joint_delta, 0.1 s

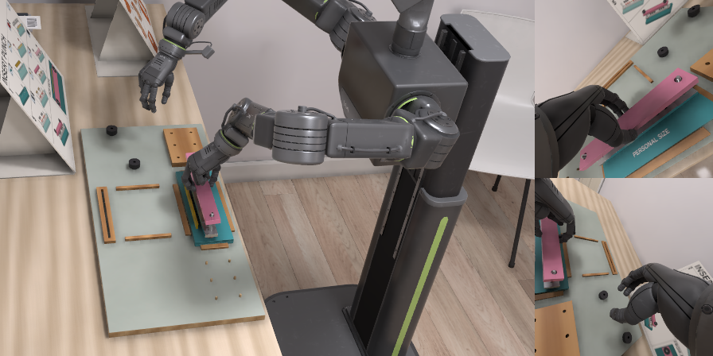R joints 116 57 -122 108 94 -39 9, 534 -202 173, 0 0 -100, 77 64 0, 30, tips 13 18 105, 20 61 105, 5 61 105, -8 34 56, -18 33 50. L joints 105 15 -120 114 58 -68 110, 463 -4 88, -7 1 -100, -100 1 7, 27, tips 13 -20 104, 19 -59 105, 5 -59 105, -9 -36 47, -19 -36 42. Torso joints 689. Base. Camera 827 1305 1208, -29 -73 -62, -96 26 14

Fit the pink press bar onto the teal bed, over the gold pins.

R500500500500500500500499t500500500i500500500m500500500r500500500l500500500 L497499498500496500503485t502480494i500511497m499510496r500500500l500500500 B500500500
